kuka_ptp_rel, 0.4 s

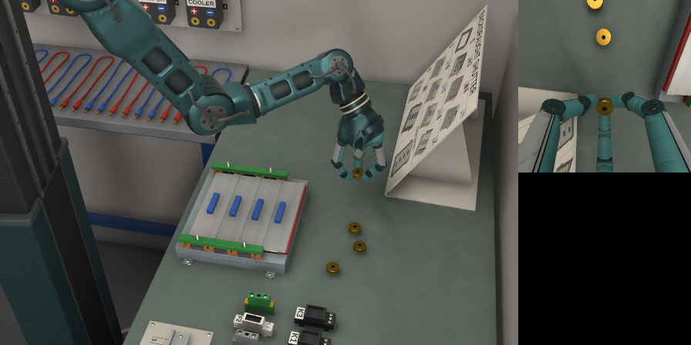R joints -28 23 75 -36 -79 -116, 519 164 85, 1 0 -100, -82 57 -1, 20, tips 0 -19 152, 16 9 152, -16 9 152. Torso joints 829. Base. Camera 420 -914 1022, -8 75 -66, 100 7 -4

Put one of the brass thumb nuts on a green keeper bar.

PTP_REL {A1 -3.27, A2 -9.47, A3 16.17, A4 5.29, A5 0.72, A6 -13.75}
GRIP(5.4)
SET_thumb({thumb_x 0.0, thumb_y 1.4, thumb_z -0.5})
SET_index({index_x -1.1, index_y -0.3, index_z -0.8})
SET_middle({middle_x 1.3, middle_y -0.9, middle_z -1.4})
